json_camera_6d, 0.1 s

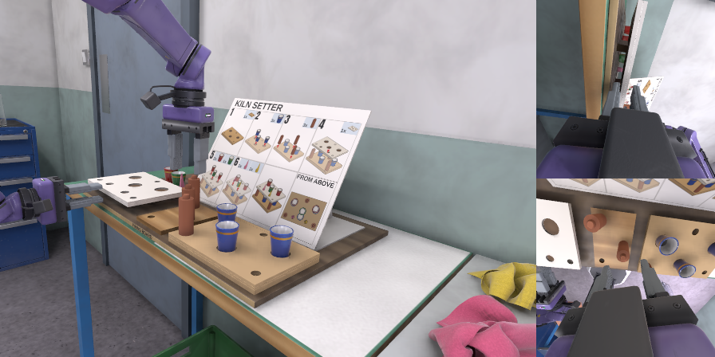R -166 -26 727, -6 97 24, 89 16 -42, 52. L -416 35 846, 70 -13 70, 6 -97 -24, 22. Base. Camera 307, 6 -97 -25
{"right": {"position": [-0.166, -0.026, 0.727], "rotation": [0.449, -0.190, 0.873, 0.891, 0.162, -0.424], "gripper": 0.052}, "left": {"position": [-0.416, 0.035, 0.846], "rotation": [-0.715, -0.212, 0.666, 0.060, -0.968, -0.244], "gripper": 0.022}, "base": [0.000, 0.000, 0.000]}

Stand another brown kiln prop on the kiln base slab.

{"right": {"position": [-0.169, -0.015, 0.739], "rotation": [0.450, -0.196, 0.871, 0.891, 0.162, -0.424], "gripper": 0.052}, "left": {"position": [-0.416, 0.035, 0.845], "rotation": [-0.715, -0.213, 0.666, 0.060, -0.968, -0.245], "gripper": 0.022}, "base": [0.000, 0.000, 0.000]}
